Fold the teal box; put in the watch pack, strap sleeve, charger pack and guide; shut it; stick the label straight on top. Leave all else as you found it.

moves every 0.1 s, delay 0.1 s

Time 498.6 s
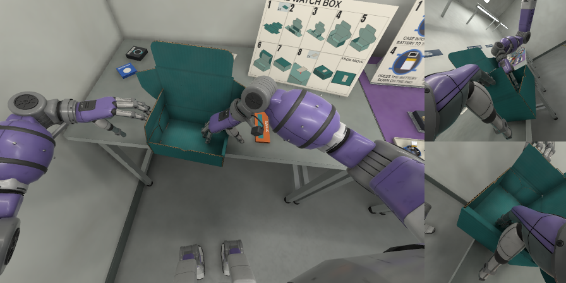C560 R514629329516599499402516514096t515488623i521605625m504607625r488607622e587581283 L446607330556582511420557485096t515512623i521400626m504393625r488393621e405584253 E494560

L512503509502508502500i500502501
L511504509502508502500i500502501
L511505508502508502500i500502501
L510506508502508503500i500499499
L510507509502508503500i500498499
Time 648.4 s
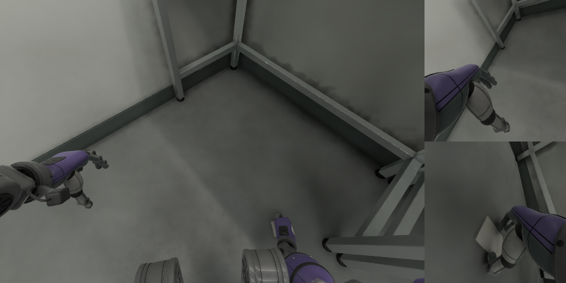C560 R582716266547588503495500600033t514514611i515580612m506544567r490542559e561600224 L431605286501599485509485401085t515503624i524403626m507403625r490460566e395571206 E494560

hold
Rt501504500i501496500
R500502498
R500501498
hold
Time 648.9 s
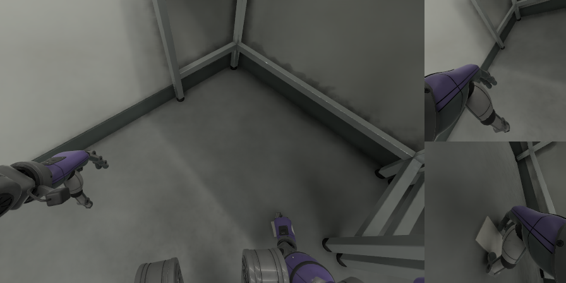C560 R582716266547588503495500600033t514513610i515580611m506544569r490541561e561600225 L431605286501599485509485401085t515503624i524403626m507403625r490460566e396571206 E494560

hold
R500502499
R501503499
hold
hold
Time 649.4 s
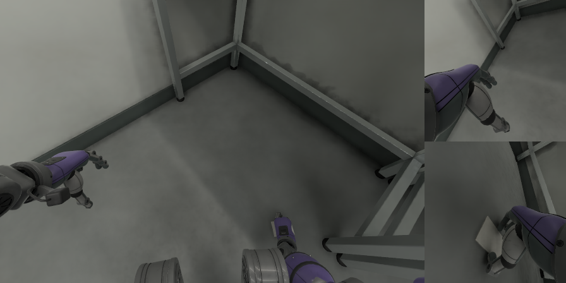C560 R582716266547588503495499600034t514513610i515580611m506544569r490541561e561600225 L431605286501599485509485401085t515503624i524403626m507403625r490460566e396571206 E494560

R500502498
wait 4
Rr500500501
R501503498
Rm500500501
hold
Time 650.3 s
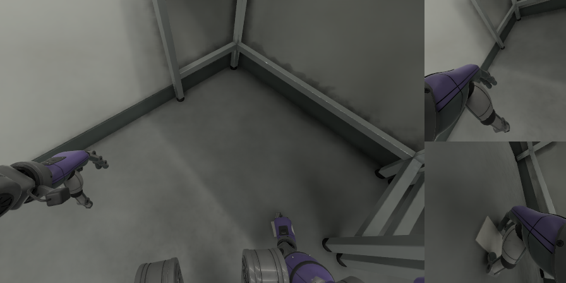C560 R582716266547588503495499600034t514513610i515580611m506544569r490541562e561600226 L431605286501599485509485401085t515503624i524403626m507403625r490460566e396571206 E494560

R500502498
hold
hold
hold
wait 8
R500500499
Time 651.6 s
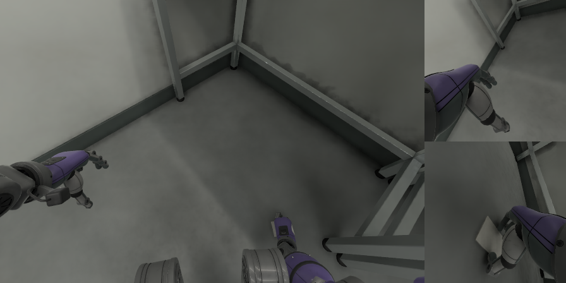C560 R582716266547588503495499600034t514513610i515580611m506544570r490541562e561600225 L431605286501599485509485401085t515503624i524403626m507403625r490460566e396571206 E494560

R500500498
Ri501496499
R500500499t501504499i501494498m500500499r500500499
R500499499t501505499m500500498
Rt501506499i501493499m500500497r500501498
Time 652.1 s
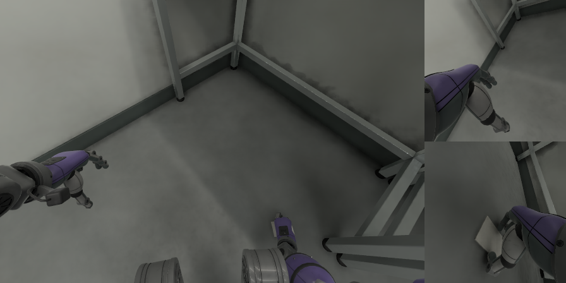C560 R582716265547588502495500600033t515514611i515580611m506544569r490541561e561600223 L431605286501599485509485402085t515503624i524403626m507403625r490460566e395571206 E494560

R500498500t500507499i501493499m500500497r500501498
R500497500t500508499i501492499m500500497r500501497
hold
R500498500t500510498i501491498m500501498r500501497
R500498500m500501498
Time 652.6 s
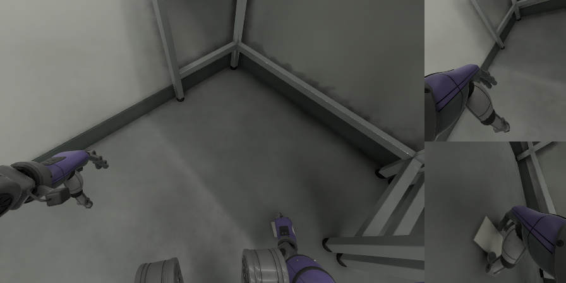C560 R582715265547588502495500600033t515514611i516579612m506544565r490542558e562600220 L431605286501599485509485402085t515503624i524403626m507403625r490460566e395571206 E494560

R500498500t501509498m500501498
R500498501
R500498500
R500498500
R500498500
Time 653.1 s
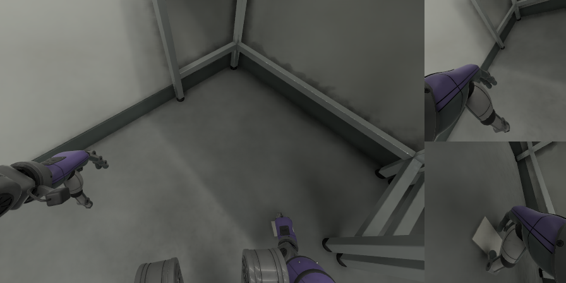C560 R582713265547588502495500600022t515521609i516572610m506545563r490543556e562599218 L431605286501599485509485402085t515503624i524403626m507403625r490460566e395571206 E494560

Rt501507495i501494495r500500499
R500500500t501494498i501495498m500498511r500497510
Rt501497498i501494499
Rt501501500
Rt500503500i500496501
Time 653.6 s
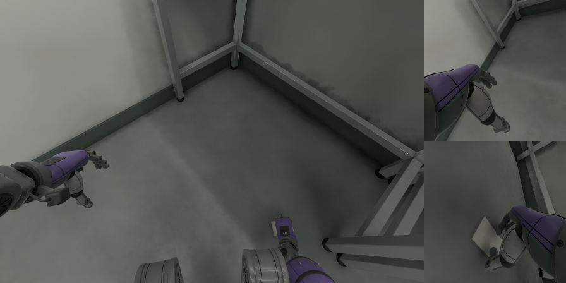C560 R582713265547588502495500600018t517521606i518565608m506543573r490540566e562599217 L431605286501599485509485402085t515503624i524403626m507403625r490460566e395571206 E494560

Rt500504500i500495500
Rt501505500i501495500
Rt501505500i501495500
Rt501505500i501495500
Rt500504500i500495500
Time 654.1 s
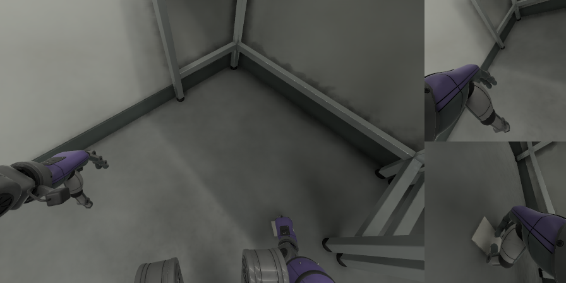C560 R582713265547588502495500600007t518529606i519558608m506543574r490540566e562599217 L431605286501599485509485402085t515503624i524403626m507403625r490460566e395571206 E494560

Rt500504500i500495500
Rt500504500i501495500
Rt500504500
Rt500504500
Rt500504500
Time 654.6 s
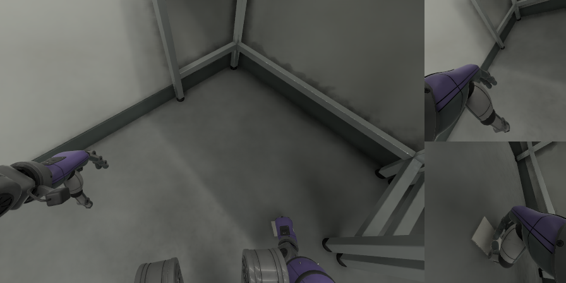C560 R582713265547588502495500600000t518534607i520552608m506543574r490540566e562599217 L431605286501599485509485402085t515503624i524403626m507403625r490460566e395571206 E494560

Rt500504500e507499502
Rt500504500e511499504
Rt500505500e512499505
Rt500505500e511499506
Rt500502498i500497498e510499506
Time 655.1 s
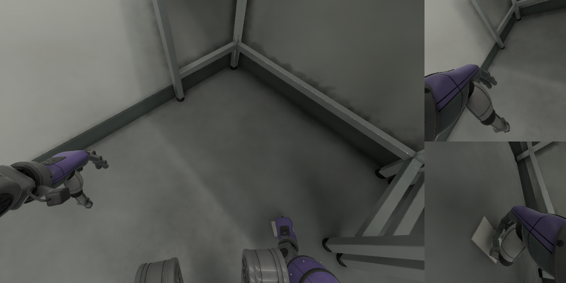C560 R582713265547588502495500600000t517540607i520552608m506543574r490540566e566599218 L431605286501599485509485402085t515503624i524403626m507403625r490460566e395571206 E494560

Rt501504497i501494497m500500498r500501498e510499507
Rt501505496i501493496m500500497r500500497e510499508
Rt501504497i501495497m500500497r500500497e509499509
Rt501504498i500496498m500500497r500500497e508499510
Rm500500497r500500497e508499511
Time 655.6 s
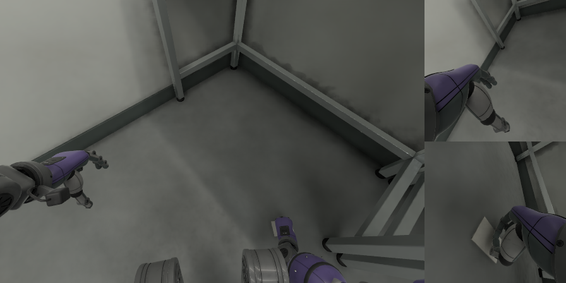C560 R582713265547588502495500600000t518540606i520550607m506543571r490540563e572598223 L431605286501599485509485402085t515503624i524403626m507403625r490460566e395571206 E494560

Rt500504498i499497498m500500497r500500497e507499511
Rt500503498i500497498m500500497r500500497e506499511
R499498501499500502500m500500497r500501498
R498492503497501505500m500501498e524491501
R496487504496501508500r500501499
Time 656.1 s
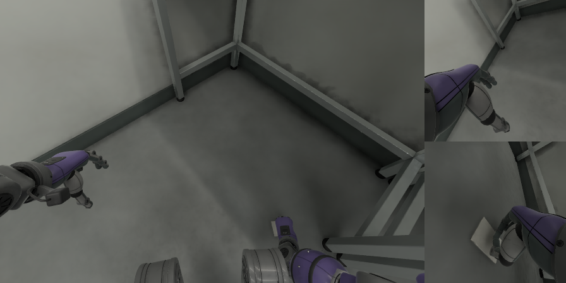C560 R582712266545589501495501600000t517540606i520550607m506543566r490541559e575597227 L431605286501599485509485402085t515503624i524403626m507403625r490460566e395571206 E494560

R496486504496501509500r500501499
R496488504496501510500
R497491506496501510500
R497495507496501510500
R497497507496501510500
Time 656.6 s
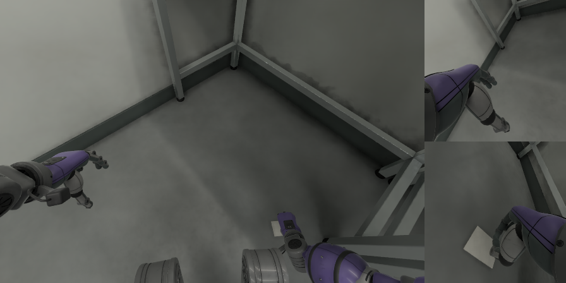C560 R579707268529595494496508600000t517540606i520550607m506544566r490542558e590591226 L431605286501599485509485402085t515503624i524403626m507403625r490460566e395571206 E494560

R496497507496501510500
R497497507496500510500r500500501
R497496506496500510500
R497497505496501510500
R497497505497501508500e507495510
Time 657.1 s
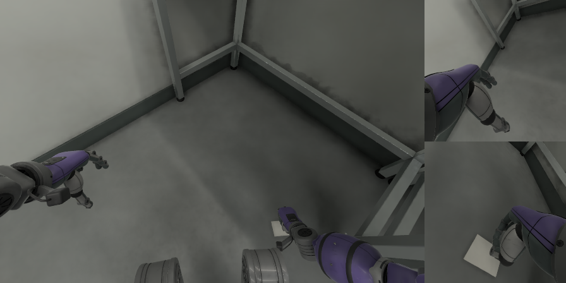C560 R577705271511598486495514599000t517540606i520550607m506544566r490542559e595587229 L431605286501599485509485402085t515503624i524403626m507403625r490460566e395571206 E494560

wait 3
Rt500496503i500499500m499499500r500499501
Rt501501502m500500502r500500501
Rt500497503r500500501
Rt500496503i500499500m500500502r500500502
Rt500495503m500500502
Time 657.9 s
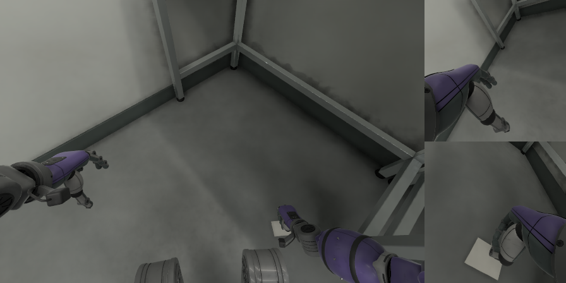C560 R576705272506599484495516599000t517537609i519550608m506544568r490542560e597586232 L431605286501599485509485402085t515503624i524403626m507403625r490460566e395571206 E494560

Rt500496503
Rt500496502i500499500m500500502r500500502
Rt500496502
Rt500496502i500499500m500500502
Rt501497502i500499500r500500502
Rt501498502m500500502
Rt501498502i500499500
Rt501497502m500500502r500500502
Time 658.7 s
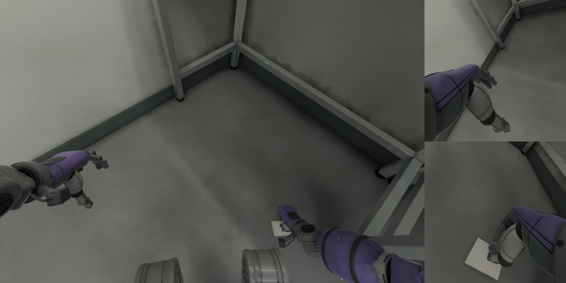C560 R576705272506599484495516599003t518528615i519549608m506543571r490541565e597586232 L431605286501599485509485402085t515503624i524403626m507403625r490460566e395571206 E494560

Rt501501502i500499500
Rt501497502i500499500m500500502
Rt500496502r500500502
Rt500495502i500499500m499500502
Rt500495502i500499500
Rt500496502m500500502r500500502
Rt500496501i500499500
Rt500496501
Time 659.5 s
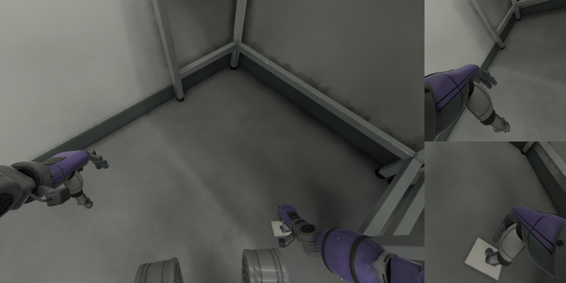C560 R576705272506599484495516599011t519519620i520547609m506543575r490541569e597586232 L431605286501599485509485402085t515503624i524403626m507403625r490460566e395571206 E494560

Rt500496501i500499500m500500501r500500502
Ri500499500
Rt501497501
Rt501497501i501499500m500500501r500500501
Rt501493502i500497500m500499502r500499502
Rt501493502i500497500
Rt501493502i500497500m500499502r500499502
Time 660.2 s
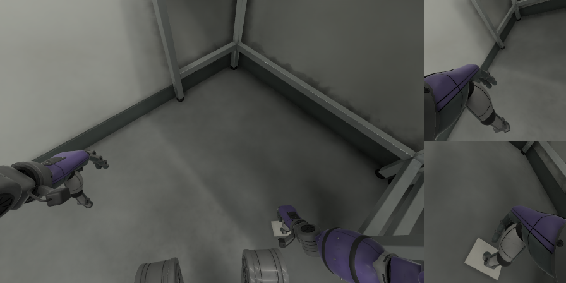C560 R576705272506599484495516599018t520511622i520545609m506542578r490540572e597586232 L431605286501599485509485402085t515503624i524403626m507403625r490460566e395571206 E494560

Rt501493501i500497500m500499502r500499502
Rt501493501i500497500
Rt501493501i500497500m500499502r500499502
Rt500493501i500497500m499499502r500499502
Rt499493500i500497500
Rt497492500i500497500m500500502r500499502
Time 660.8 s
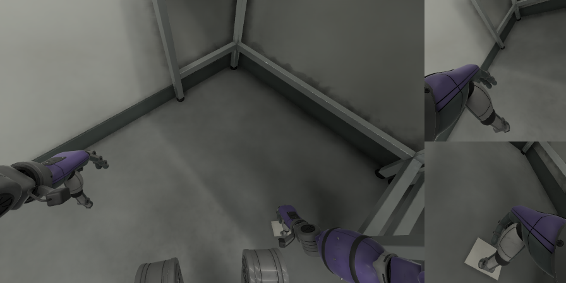C560 R576705272506599484495516599025t521500624i520540609m506540580r490539575e597586232 L431605286501599485509485402085t515503624i524403626m507403625r490460566e395571206 E494560

Rt497492499i500497500m500500502
Rt497492499r500499502
Rt497491498i500499501m500499502r500500502
Rt498492497i500500501r500500502
Rt499492497i500501502m500499502r500500502
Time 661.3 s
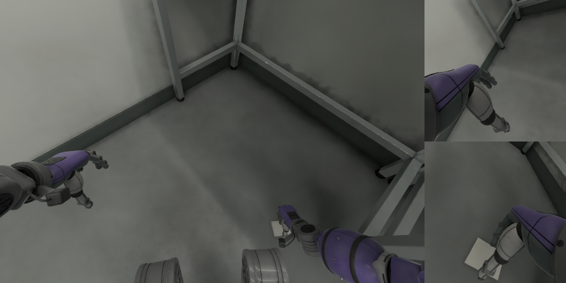C560 R576705272506599484495516599037t517486622i520537610m506540584r490538578e597586232 L431605286501599485509485402085t515503624i524403626m507403625r490460566e395571206 E494560

Rt499495498m500499502r500499502
Rt501496499m500498500r500497500
Rt500499499m500500502r500499502
Rm500500502r500500502
Rr500501503
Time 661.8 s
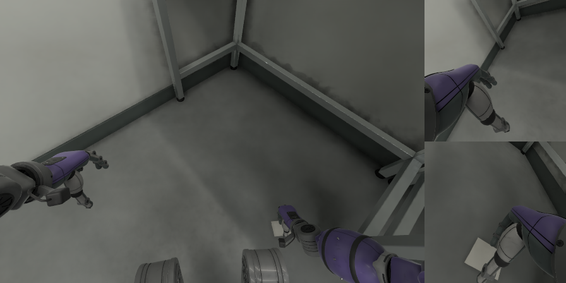C560 R576705272506599484495516599043t516480620i520538611m506539586r490536581e597586232 L431605286501599485509485402085t515503624i524403626m507403625r490460566e395571206 E494560

Rt502500500m500500502r500500502
Rm500500502r500500502
Rt502501501
Rm500500502r500500502
Rt500500501
Rt497499499m500499502
Rr500499502
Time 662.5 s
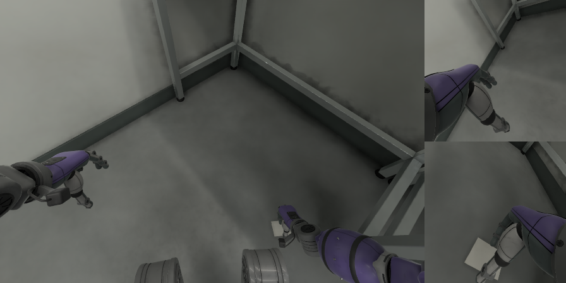C560 R576705272506599484495516599043t518480620i520538611m506538590r490536585e597586232 L431605286501599485509485402085t515503624i524403626m507403625r490460566e395571206 E494560

Rt498500500m500500502
Rt500501501m500500502
Rt500502501i500501501r500500501
Rt500503501i500509507m500502505
Rt500504502i500527515m499510516r500500497
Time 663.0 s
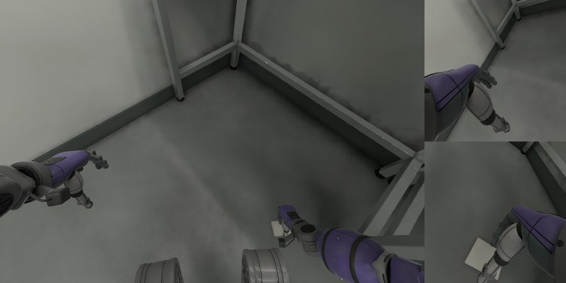C560 R576705272506599484495516599042t516481620i520538612m506538593r490535587e597586232 L431605286501599485509485402085t515503624i524403626m507403625r490460566e395571206 E494560

Rt500505502i500548515m499531527r500501489
Rt500505502i504555506m500560527r500502485
Ri504541498m502556516r500502486
Ri503522496m502537505r500504489
Rm501515499
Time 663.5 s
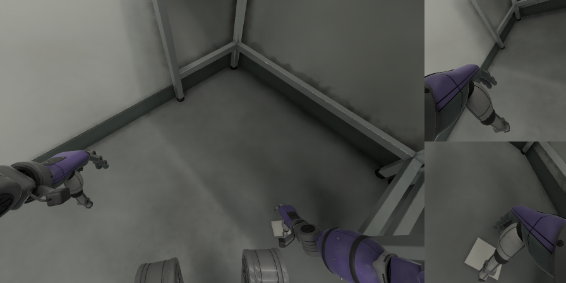C560 R576705272506599484495516599096t516487623i523601626m506597626r490538571e597586232 L431605286501599485509485402085t515503624i524403626m507403625r490460566e395571206 E494560

Ri500503499
R501500498m500503500
R505500491500499500500
R509499484500498500500
R511499480500498500500
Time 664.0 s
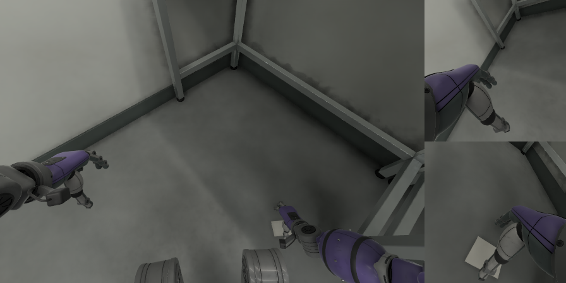C560 R577705269506599484494516599096t516488623i523603625m506607625r490540566e598585229 L431605286501599485509485402085t515503624i524403626m507403625r490460566e395571206 E494560

R510500481500498500500
R506505487
R503511495
R500514499
R500513499
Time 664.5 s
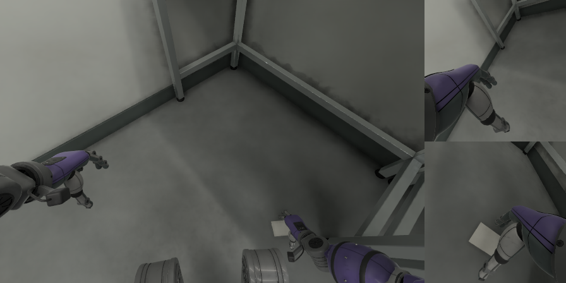C560 R581707263507599485492516598096t516488623i523603625m506607625r490540566e597586225 L431605286501599485509485402085t515503624i524403626m507403625r490460566e395571206 E494560

R500508499
hold
hold
hold
R499501500
R498502500
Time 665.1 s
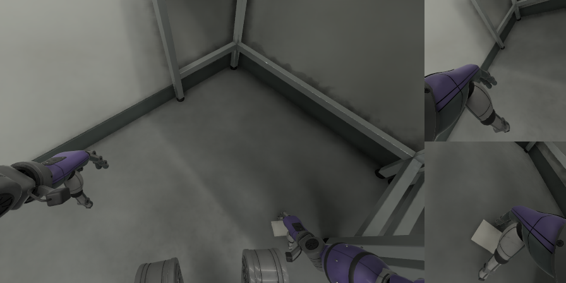C560 R581710262507599485492516598096t516488623i523603625m506607625r490540566e593589225 L431605286501599485509485402085t515503624i524403626m507403625r490460566e395571206 E494560

R498503500
R500503500
R500502499500499501500
hold
hold
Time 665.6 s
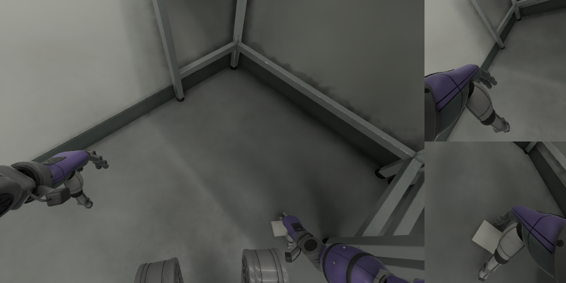C560 R580711263506599486491515599096t516488623i523603625m506606625r490540566e592589225 L431605286501599485509485402085t515503624i524403626m507403625r490460566e396571206 E494560

hold
hold
Rm501501500
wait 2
R500502498
R500502496499501500500
R500501494m501501500
R500501493498500499500
R501501493
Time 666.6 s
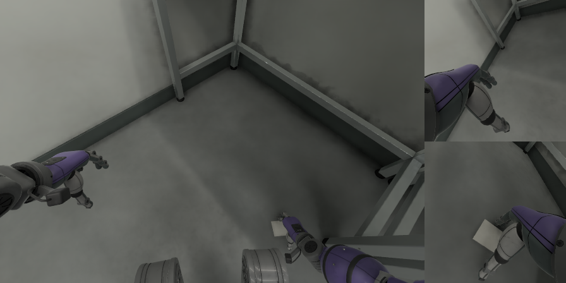C560 R580711261506599485492515599096t516488623i523603625m506609625r490540566e592589224 L431605286501599485509485402085t515503624i524403626m507403625r490460566e395571206 E494560

R502501491499500500500m501496501
R503501490m501495501
R504501490m500494501
R504501490
R503501490m499495501
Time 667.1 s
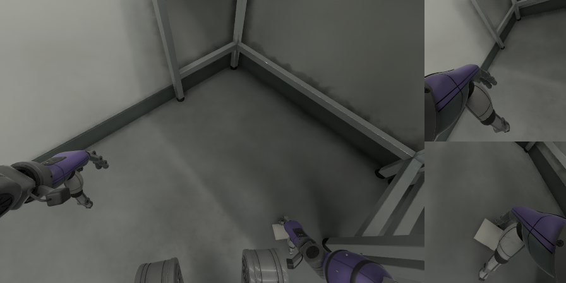C560 R581711257506599485492516598096t516488623i523603625m508609625r490540566e592589222 L431605286501599485509485402085t515503624i524403626m507403625r490460566e395571206 E494560

R503501490
R503501490m499496501
R504501490
R503500491m499496501
R503500493
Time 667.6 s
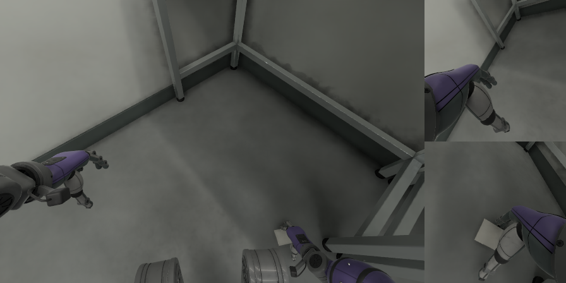C560 R582711253506599485492516598096t516488623i523604625m507606625r490540566e593588219 L431605286501599485509485402085t515503624i524403626m507403625r490460566e395571206 E494560

R501501496m500498501
hold
Rm500500501
R500501500
R501501498
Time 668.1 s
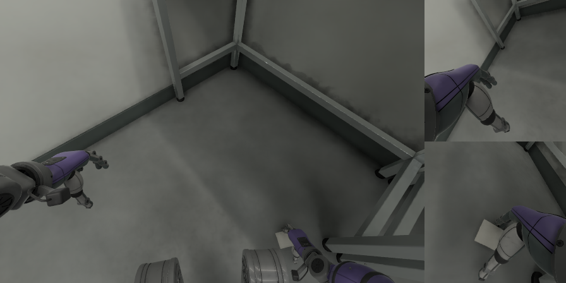C560 R583711251507599485492516598096t516488623i523604625m506604626r490540566e593588219 L431605286501599485509485402085t515503624i524403626m507403625r490460566e395571206 E494560

R502501494m500501500
R502501490
R502501489
R503501489
R503500489499501500500m500498500
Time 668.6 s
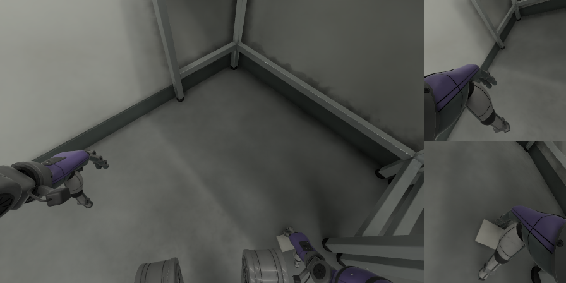C560 R584711246506599485492516598096t516488623i523604625m506607626r490540566e594587217 L431605286501599485509485402085t515503624i524403626m507403625r490460566e395571206 E494560

R503500489
R502501490
R502501490
R502501489m500499500
R503501490m500499500
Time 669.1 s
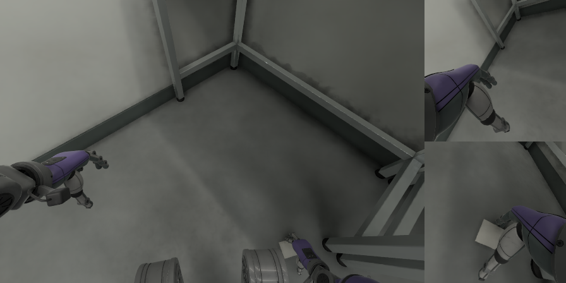C560 R585711241506599484493516598096t516488623i523604625m506607625r490540566e594587215 L431605286501599485509485402085t515503624i524403626m507403625r490460566e395571206 E494560

R503500490
R502500492m500498500
R501500496m500499500
hold
hold
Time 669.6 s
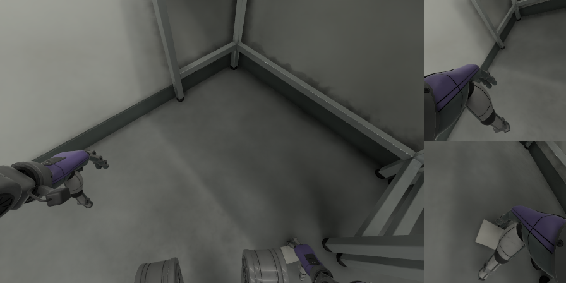C560 R586711237506599484493516598096t516488623i523604625m506606625r490540566e594586214 L431605286501599485509485402085t515503624i524403626m507403625r490460566e395571206 E494560

hold
R500491500t499505501i500495500m500494500
R500480500t499511501i500489500m500488500
R501473500t500511501i501490500m500488500
R500471501t500512500m500488500
R500469501t500512500i500494499m500488500
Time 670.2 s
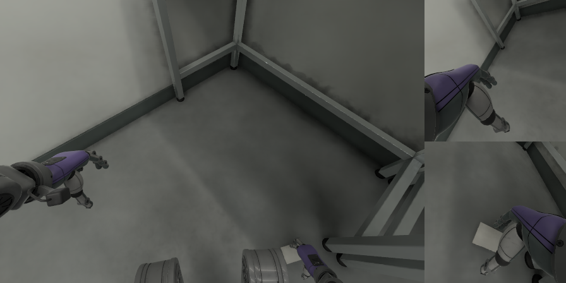C560 R586702237506598484493517598080t515498624i524592626m506594625r490540566e603578209 L431605286501599485509485402085t515503624i524403626m507403625r490460566e395571206 E494560

R500470501t500513500i500489500m500488500
R500481501t500513500i500488500m500488500
R500493500t500512500i500488500m500488500
Rt500510500i500488500m500488500
Rt500509500i500489500m500495500
